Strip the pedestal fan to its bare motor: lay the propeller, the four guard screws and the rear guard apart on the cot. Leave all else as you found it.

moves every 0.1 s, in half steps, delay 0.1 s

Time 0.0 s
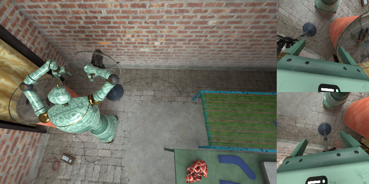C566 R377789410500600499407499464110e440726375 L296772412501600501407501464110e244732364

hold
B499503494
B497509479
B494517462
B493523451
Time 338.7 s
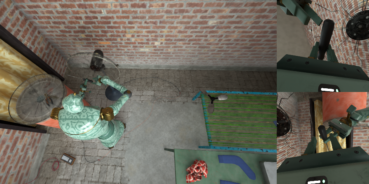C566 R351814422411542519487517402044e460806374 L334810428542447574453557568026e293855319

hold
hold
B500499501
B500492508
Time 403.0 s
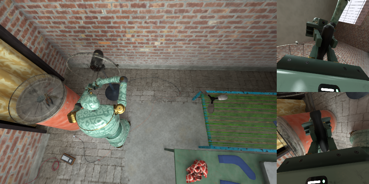C566 R345849417439579506579561498028e450791410 L351841424576435494565576499027e297862358

R501498506501500496516
hold
R500500503
hold
hold
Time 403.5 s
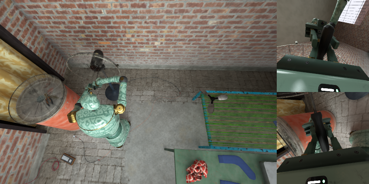C566 R345849417441580506580560498044e449790410 L351841424576436493565576500027e297862358

hold
R510488500 L500498500
R527468497
R544452495 L499498494
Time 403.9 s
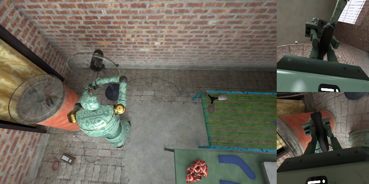C566 R347847417441581506581559498044e452789409 L351841424576436493565576499027e297862358

R558446495 L500498483
R566444494e567472479 L498500462
R573442489e573470474 L496500440
R559456491 L497500433
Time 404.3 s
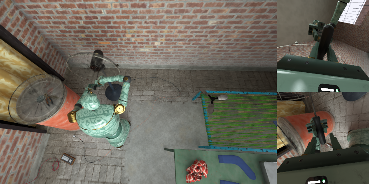C566 R358837417441580506580559498044e462784406 L351841420576435494565576499027e295864354

R530480497 L497500433e479524438
L496500448e485516452
hold
hold
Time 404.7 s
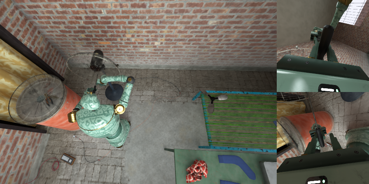C566 R365832415441580506580559498044e470782403 L350841407576435494565576499027e290869340

hold
L501498498
hold
hold
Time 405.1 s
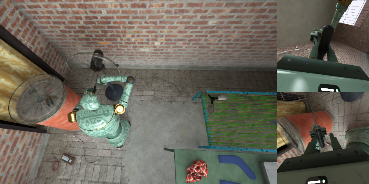C566 R365832416441580506581559498044e470782403 L350841406576435494565576499027e290869341

hold
hold
R501490498e503510502 L501490498e492484504
R501474498e503516502 L501474498e484462508
R501458498e503508500 L500460497e484444508
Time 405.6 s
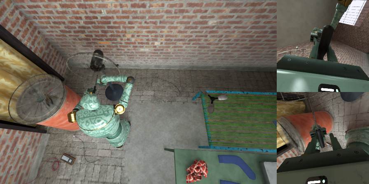C566 R365831415441581506581559498044e470782403 L350841407576435494565576499027e289867341

R501450496e500496497 L501450496e485436507
R500446497e498488493 L501444496e488434506
R500450500e498482493 L500450500e493438507
R500454500e498480493 L500456500e496444505
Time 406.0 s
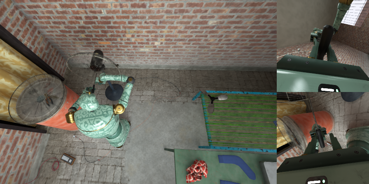C566 R366820415441580506581559499044e470782402 L351830406576435493565576499027e286854342

R500460500e498480493 L501458498e499448504
R500462497e498480493 L501460498e500448503
R500460497e496480492 L500460500e502448504
R500462500e495480494 L500460500e501446506
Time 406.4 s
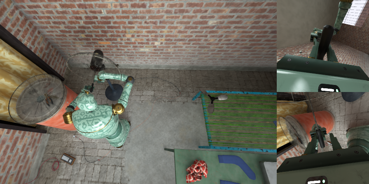C566 R366811415441580506580559499044e469777401 L351821406576435494565576499027e285842343

R500468503500502500500e495484494 L500464500e502446504
R500478500e496494495 L500478500e505454506
R500490500e497506498 Le504474505
R500500500
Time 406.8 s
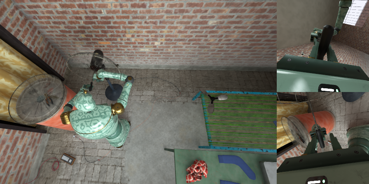C566 R365804415441580506580559498044e468775399 L350814406576435494565576499027e286830344

hold
hold
hold
R501504506503504502500 L512518507505488511500
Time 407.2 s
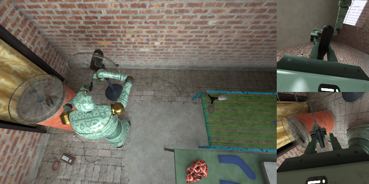C566 R365804416441580506580559498044e468775400 L350814407576435494565576499027e286830344

R498510513505510506500 L527540514509474519500
R498512516506512509500 L530550517509470521500
R499512514507512510500 L527548517508474523500
R499512514509512509500 L523548516510474524500
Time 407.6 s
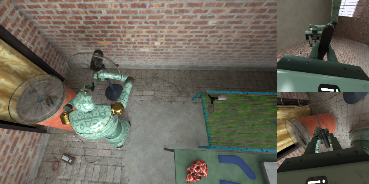C566 R365807419438577513577563495044e470779399 L355823410583445504554583514027e286832342

R497512515507512507500 L520546517510474524500
R497510515506512509500 L514548518510476524500
R499512514507512510500 L511548518511476525500
R499512514509512509500 L511548518511476525500
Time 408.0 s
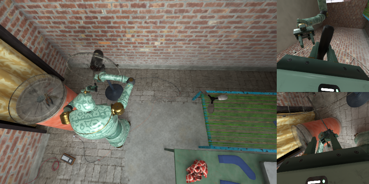C566 R364810422434572523572569491044e471783398 L359833414590460517534589528027e286833340

R499512514507512507500 L510548517511478525500
R498512516506512509500 L505548516511478525500
R498512516507512510500 L503548520513476527500
R499510514509512509500 L501546518513478527500
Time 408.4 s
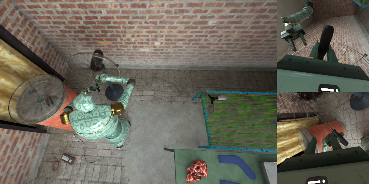C566 R364813426432566532567574488044e472788397 L361844418592475530511591541027e286835337

R499510514507512507500 L497546518513480527500
R499512514506512509500 L494544518512480528500
R498514513506512509500 L491544519512480528500
R499512514509512509500 L490542517512480528500
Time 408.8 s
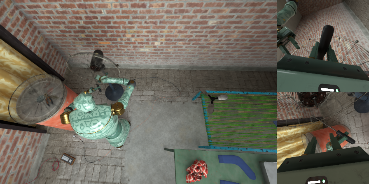C566 R364815429432560542561578486044e472793396 L360854423590491543486586549027e286836335

R499510514509512509500 L488540516512482528500
R499510514506512509500 L485538517513482529500
R499512514506512509500 L483536517513482529500
R499512514509512509500 L480534517513484529500
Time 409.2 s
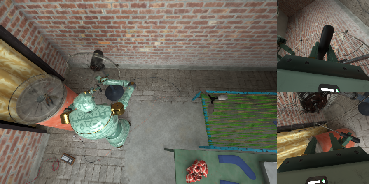C566 R364818433432553551554583485044e472799394 L357863427583505555461575553027e285837333

R499512514509512509500 L478530516513486529500
R499512514506512509500 L477528518512486531500
R499512514506512509500 L475526517512484531500
R499512514509512509500 L473524517512486531500
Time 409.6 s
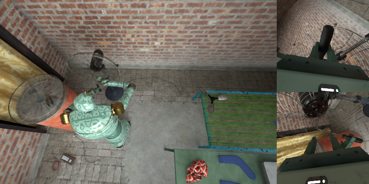C566 R363821437434546559547587485044e471806392 L352870431574517565439558554027e285837332

R502512514509512509500 L471522516512488531500
R502510514507512507500 L470516518512488531500
R499510514506512509500 L469516515511488533500
R499512514506512509500 L468512516511488533500
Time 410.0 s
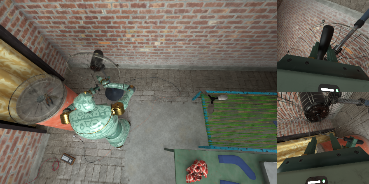C566 R364823440437539568540590486044e469813390 L346875435562526574423537551027e282834333

R501514513507512507500 L464508519512488534500
R501512513509512509500 L465504517512490534500
R499510514507512510500 L464500516511492533500
R501512516506512509500 L463498517508492533500e475450541
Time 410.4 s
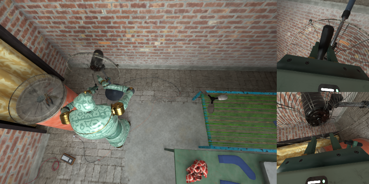C566 R364826443441531575533594487044e466819387 L339876438548533581412512547027e278828338

R501512513507512507500 L461496519510492534500e479446542
R502512514509512509500 L459492519509492536500e484452535
R502510514509512509500 L460488518507492535500e488458531
R501512513507512507500 L461486516506494536500
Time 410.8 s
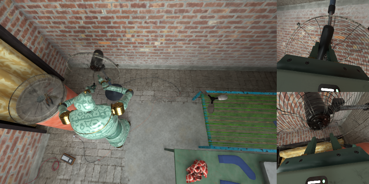C566 R364829447446524580526596489044e463824384 L332875442536537586410489542027e275820344

R501510513506512509500 L461482516506494536500
R501510513507512510500 L461480516504494535500
R502512514509512509500 L461478516504496535500
R501512513507512507500 L462474515503496537500
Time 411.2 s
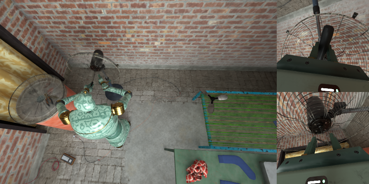C566 R364832450453516587518598492044e458831380 L322872446519542589415461536027e272810351

R502512511506512509500 L462472515501496536500
R503510512506512509500 L461472513501498536500e497458520
R501512513507512507500 L463470510499498536500
R499510514509512509500 L463468510497498538500
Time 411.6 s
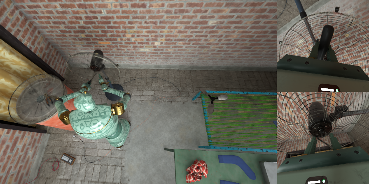C566 R364834454460509591511599495044e453834377 L314866449505544590429439534027e271801354

R498510513509512509500 L464468509496498536500
R498508513507512507500 L463466507497498535500
R498508513506512509500 L464466506494498535500
R495506514504510508500 L466466502492500534500
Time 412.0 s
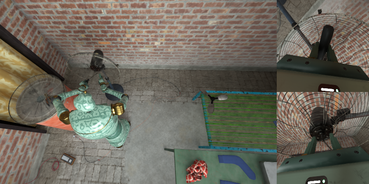C566 R364837457467502595505600500044e448837375 L307860451493546589445424535027e271796356

R492506514504506505500 L467464501492500534500e499458512
R489504515503504502500 L466464500492500534500e500458510
R488504516 L467466501490500535500e501460508
R485502517502502501500 L470468500489502529500e501464506
